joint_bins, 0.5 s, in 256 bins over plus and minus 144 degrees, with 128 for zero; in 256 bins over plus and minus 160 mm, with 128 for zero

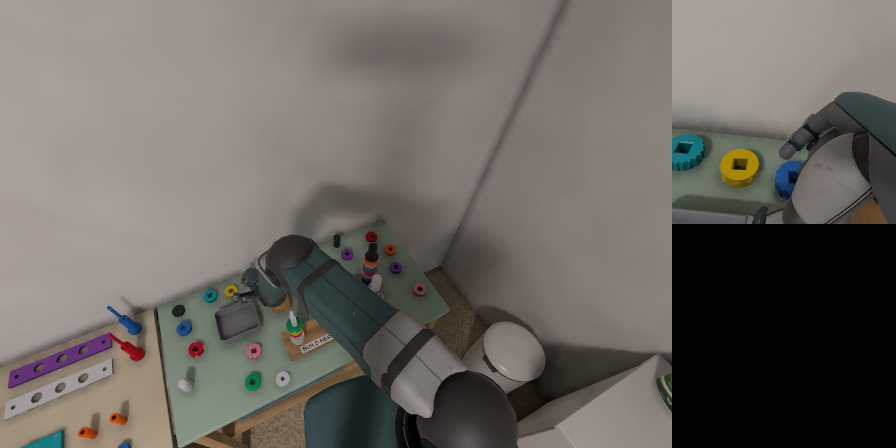R joints -36 89 73 -30 46, 561 409 63, -1 53 -85, 100 1 0, 35, tips 15 12 124, 15 81 125, 7 43 74. Torso joints 850. Base. Camera 15 164 1055, 62 -8 -78, -12 -99 0

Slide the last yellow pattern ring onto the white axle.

127 133 117 135 128 92 128 128 128 128 128 128 128 128 128 128 128 128 128
